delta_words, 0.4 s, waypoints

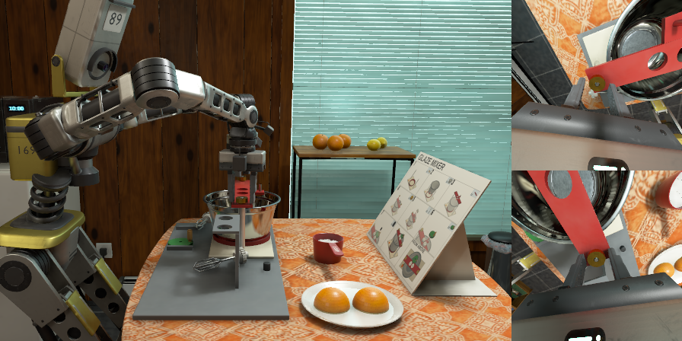R -31 294 1180, 0 100 0, 98 0 -18, 42. L -38 279 1454, 0 100 0, -51 0 -86, 42. Base. Camera 1227, 0 19 98, 100 -1 0

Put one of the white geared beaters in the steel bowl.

R left 14 up 33 near 25 tipaway 0 L left 38 up 18 away 50 tipnear 9 ccw 28 tipleft 5 B500500500
